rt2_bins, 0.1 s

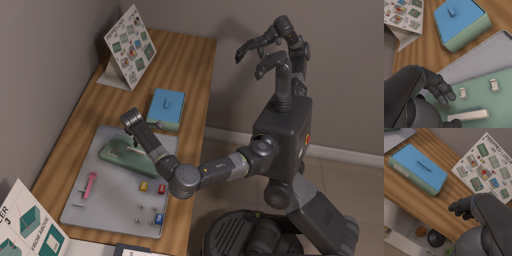R 311 -273 282, 0 -1 -100, 94 34 0, 96, tips 15 -12 123, 21 106 124, 4 106 125, -13 107 122, -28 104 102. L 557 291 97, 2 -2 -100, -42 91 -2, 27, tips 15 -26 125, 23 -67 126, 6 -67 126, -10 -40 66, -22 -39 60. Base. Camera -129 1528 1321, 27 -73 -62, -89 -44 12

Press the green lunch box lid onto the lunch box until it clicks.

0 128 128 128 128 128 128 0 128 128 128 128 128 128 128 128 128 128 128 128 128 128 128 128 128 128 128 129 143 185 128 128 128 128 128 128 128 128 128 128 128 128 128 128 128 128 128 128
